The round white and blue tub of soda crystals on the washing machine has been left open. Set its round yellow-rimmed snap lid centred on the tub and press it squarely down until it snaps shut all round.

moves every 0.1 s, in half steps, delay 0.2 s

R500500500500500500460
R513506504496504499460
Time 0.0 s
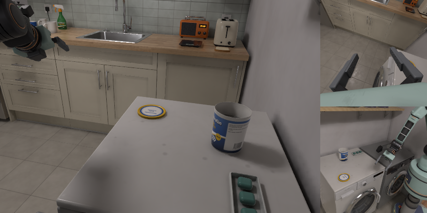C526 R419538425499548588593467518080e387423354

R537518510488508497460
R567536519479516494500
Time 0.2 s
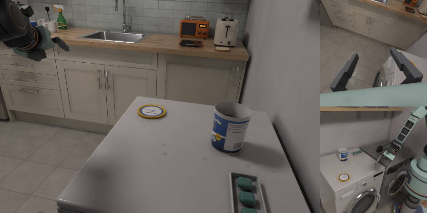C526 R419538425499548588593467518080e387423354

R594550527469522491466
R612560532462528489500
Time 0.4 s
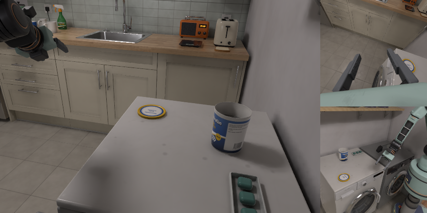C526 R422540426501550587593467517051e388423354

R621564534458530488500
R626564534458532488500
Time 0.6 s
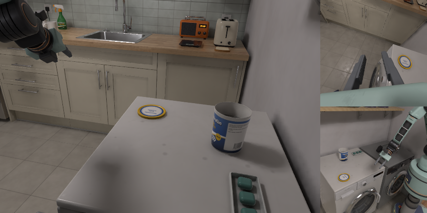C526 R429544428507556582593466515030e389424356

R628564532458532488500
R628564532458532488500
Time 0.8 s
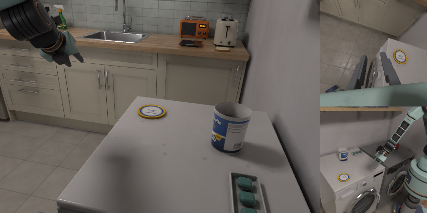C526 R438549431515565575593465512030e390426360

R629564530458532488500
R627562530456532487500
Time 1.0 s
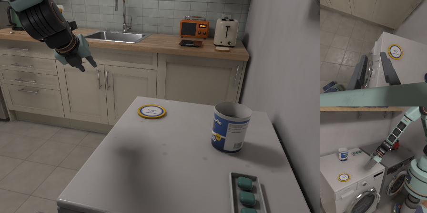C526 R448554433522572566593463508030e392429365

R627562530456532487500
R627560530456532486500
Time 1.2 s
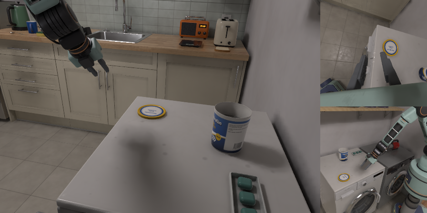C526 R457559436529578556592462505030e394433369

R629556528458532486500e617592506
R630556526458532486500
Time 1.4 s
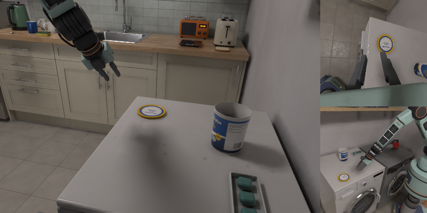C526 R466564438535583544591459503030e399438372

R625560527460532489500
R613566526462530489500
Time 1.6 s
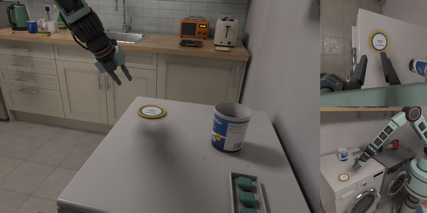C526 R476568440542585531590456500030e409444372

R604568523465526490500
R582564519471522492500
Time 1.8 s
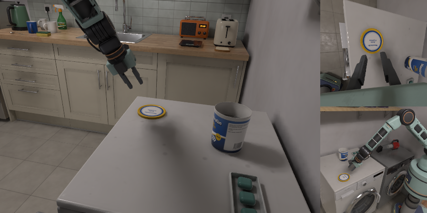C526 R486572442547587519588453498030e416452374

R564560516477516493500
R543546510485510494500
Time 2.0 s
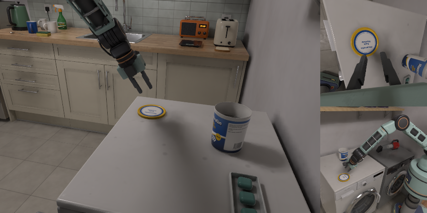C526 R493578444549587507587451496030e421462379

R524530505
R510514503497502497500
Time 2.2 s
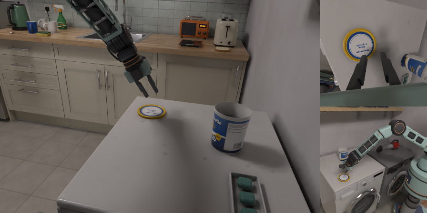C526 R498582445551586500586449495030e423471383

hold
hold
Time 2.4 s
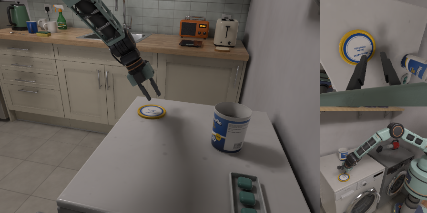C526 R500585446552586497585448495030e424476386

hold
R500500500
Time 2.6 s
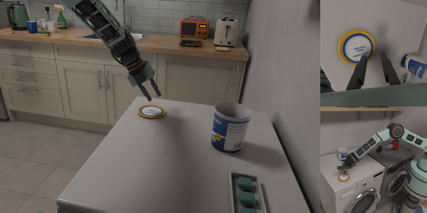C526 R500585446552585497585448495030e424477386

R504512501
R510526503
R513540504
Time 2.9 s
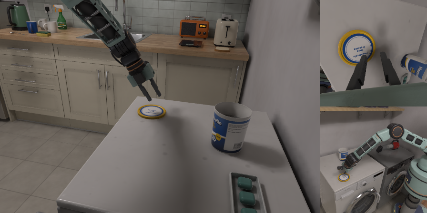C526 R500585446552585497585448495030e424477386

R515546504
R512544503
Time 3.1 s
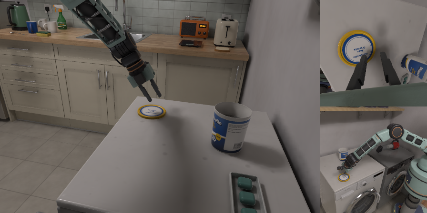C526 R501586446552585497585448495030e425479386

R508538502
R504530501
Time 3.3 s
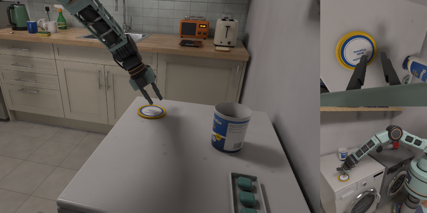C526 R502590446552585497585448495030e426482387

R500522500
R498514501
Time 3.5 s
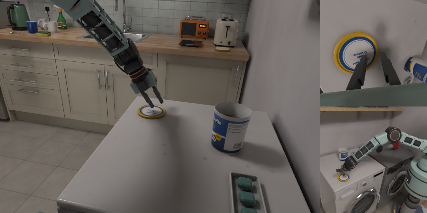C526 R503593447552585497585448495030e426485388

R493508502
R480504505
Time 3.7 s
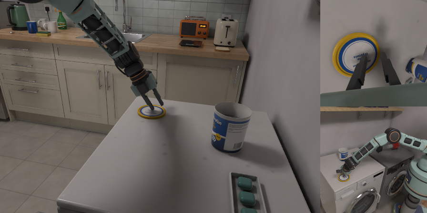C526 R503595447552585497585448495030e426486388

R464504509
R445504511
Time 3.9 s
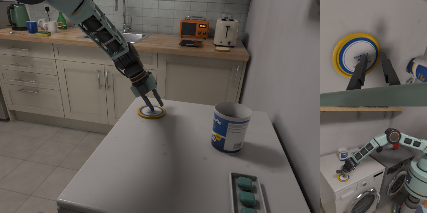C526 R503596447552585497585448495030e426487388

R434504514
R427506515
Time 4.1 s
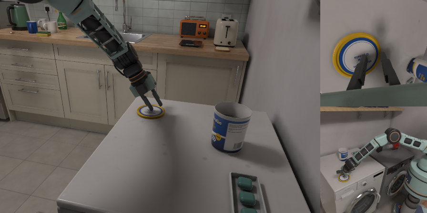C526 R501596447552585497585448495029e426486389

R429506515e461476526
R436504513e464480525
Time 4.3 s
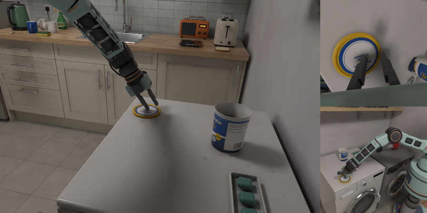C526 R497596448552585497585448495029e424484390

R449504511
R465504507
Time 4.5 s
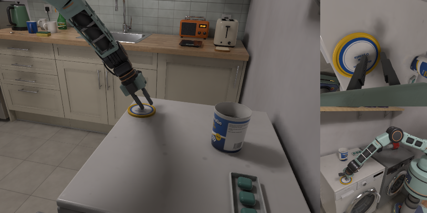C526 R492596449552585497585448495029e421482392

hold
hold
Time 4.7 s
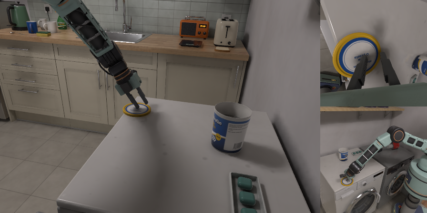C526 R487596450552585497585448495029e418480394

R496504501
hold
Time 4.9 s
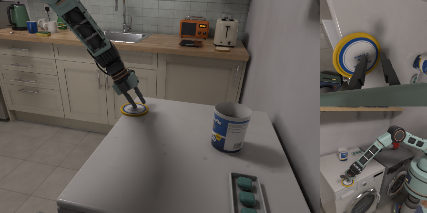C526 R486596450552585497585448495029e417479394

hold
R496482501499500498500
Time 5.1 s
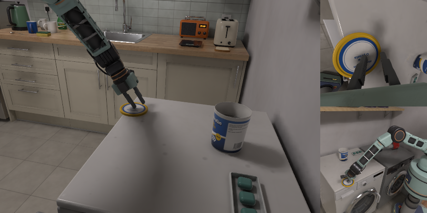C526 R485596451552585497585448495029e417479394

R491464502498502491500
R482458503496504478500
R476462504495506465500
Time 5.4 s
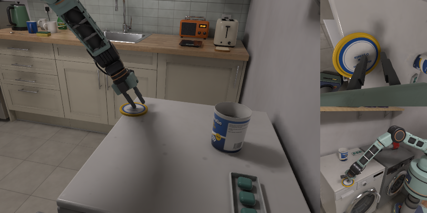C526 R485595451552585497585447495030e417479394

R467474505494506457500
R464478509493506450500
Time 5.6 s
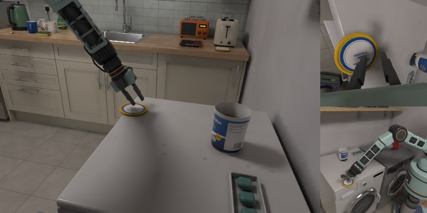C526 R484592451557582495582443495030e414477395

R462480508492508448500
R459482507493508446500
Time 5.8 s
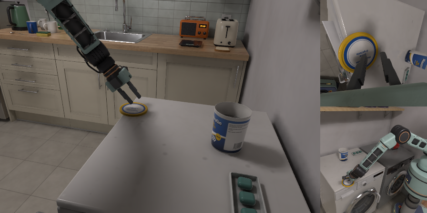C526 R482590451565575493575434494030e408476400

R458488509493508444500
R454496508493508444500
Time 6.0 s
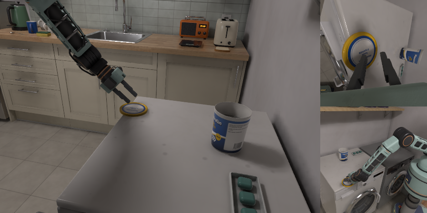C526 R479589452575566490566425494030e400477406

R452504509493508444500
R449510511493508446500
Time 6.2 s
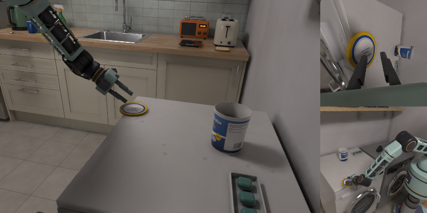C526 R476588452583554488554416495030e392480411

R450512509493508446500
R450512507492506448500e422614540
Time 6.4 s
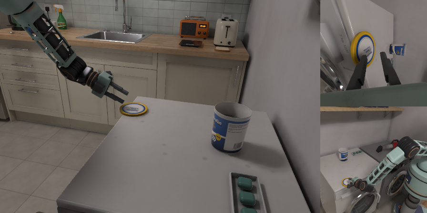C526 R472588453590542485542409495030e385486415

R459518505493506450500e439620531
R472524503492506456500
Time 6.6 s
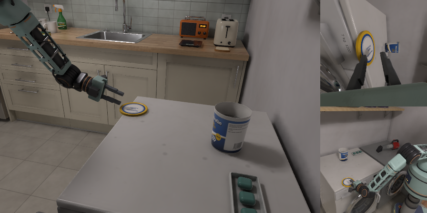C526 R469589454594529482529404496030e379494419

R487526501494506463500
R496528499496504472500
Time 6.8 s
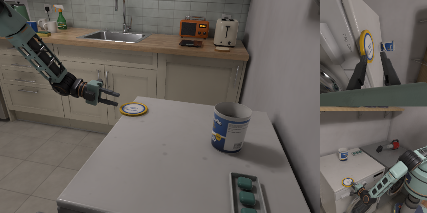C526 R465590454597516481516401498030e374502422

R499518498497502480500
hold
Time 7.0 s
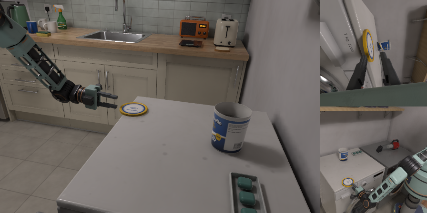C526 R464593454597507479507400499030e372511423

R501504498
hold
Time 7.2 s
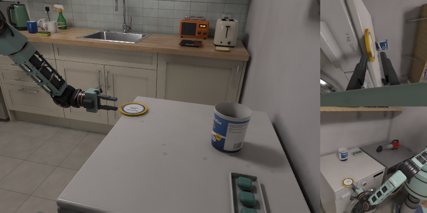C526 R464594454598501478501400500030e371517423

hold
hold
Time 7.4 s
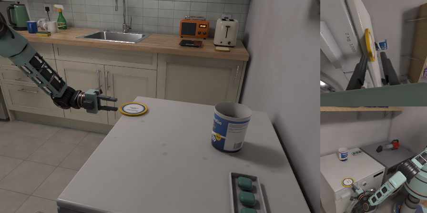C526 R464594454598500478500400500030e371518423

R507502498
R516506496
R524510494
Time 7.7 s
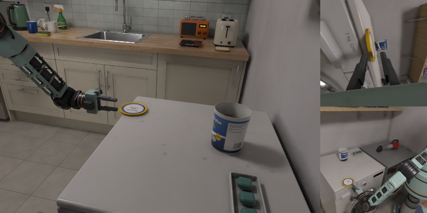C526 R464595454598500478500400500030e371519423

R529510494
R526506495
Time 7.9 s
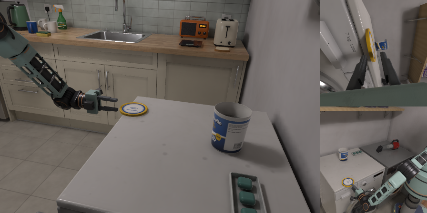C526 R465595454598500478500400500030e372519423

R523502494
R516500494
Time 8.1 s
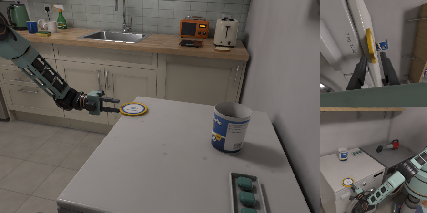C526 R467596453598500478500400500030e373520422

R509500496
hold
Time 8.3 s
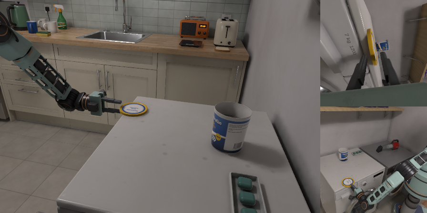C526 R469596453598500478500400500030e374521422

hold
hold
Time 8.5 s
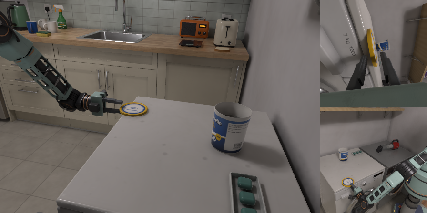C526 R470596453598500478500400500030e375521422

R500498500500500500470
hold
hold
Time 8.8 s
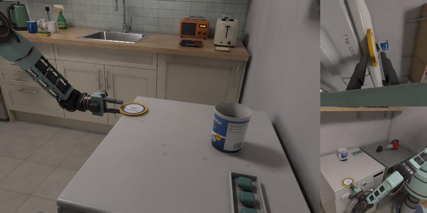C526 R470596453598500478500400500030e375521422

hold
hold
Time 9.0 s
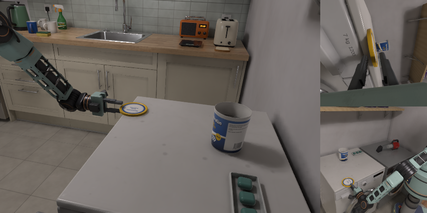C526 R470596453598500478500400500017e375521422

hold
R501490498
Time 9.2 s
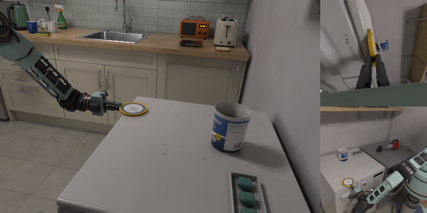C526 R470596453598500478500400500008e375521422

R504470495
R518450487
R542430470
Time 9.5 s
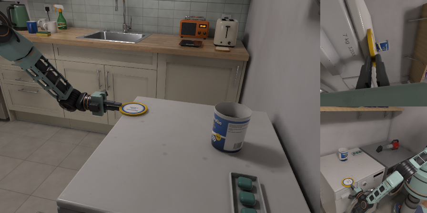C526 R470596453598500478500400500008e375521422

R568422453
R586420439e529428492
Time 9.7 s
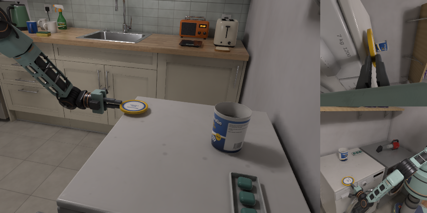C526 R471592452598500478500400500008e375518422

R594424431
R600424427
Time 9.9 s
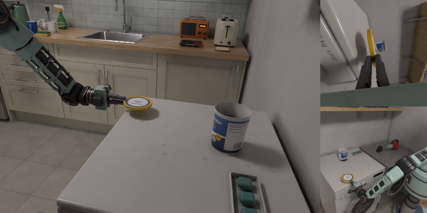C526 R477586449598500478500400500008e376513422

R602424425
R604424426
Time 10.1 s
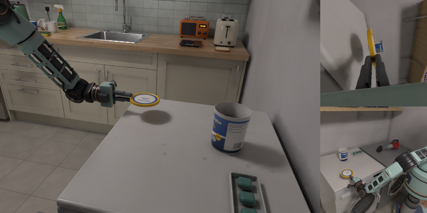C526 R484581444598500478500400500008e379507421

R604424426
R602426427
